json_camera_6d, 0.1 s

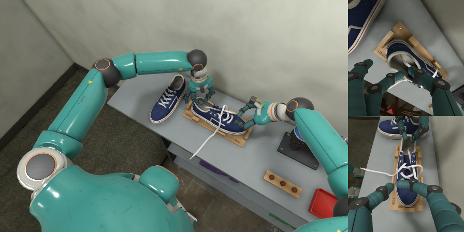R 262 -2 812, -44 7 90, 47 -84 29, 30, tips 0 -32 145, 12 -8 133, -12 37 146. L 126 -73 898, 22 49 84, 97 -23 -11, 37, tips 0 13 146, 12 -72 146, -12 -11 147. Base. Camera 1693, -10 -42 -90
{"right": {"position": [0.262, -0.002, 0.812], "rotation": [-0.769, -0.545, -0.333, 0.466, -0.835, 0.291], "gripper": 0.030, "thumb": [0.000, -0.032, 0.145], "index": [0.012, -0.008, 0.133], "middle": [-0.012, 0.037, 0.146]}, "left": {"position": [0.126, -0.073, 0.898], "rotation": [-0.138, -0.840, 0.524, 0.966, -0.230, -0.114], "gripper": 0.037, "thumb": [0.000, 0.013, 0.146], "index": [0.012, -0.072, 0.146], "middle": [-0.012, -0.011, 0.147]}, "base": [0.000, 0.000, 0.000]}

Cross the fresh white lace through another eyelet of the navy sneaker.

{"right": {"position": [0.262, -0.002, 0.812], "rotation": [-0.769, -0.545, -0.333, 0.466, -0.835, 0.291], "gripper": 0.030, "thumb": [0.000, -0.033, 0.145], "index": [0.012, -0.008, 0.133], "middle": [-0.012, 0.038, 0.146]}, "left": {"position": [0.138, -0.065, 0.893], "rotation": [-0.292, -0.783, 0.550, 0.925, -0.378, -0.046], "gripper": 0.037, "thumb": [0.000, 0.012, 0.145], "index": [0.012, -0.073, 0.146], "middle": [-0.012, -0.011, 0.147]}, "base": [0.000, 0.000, 0.000]}
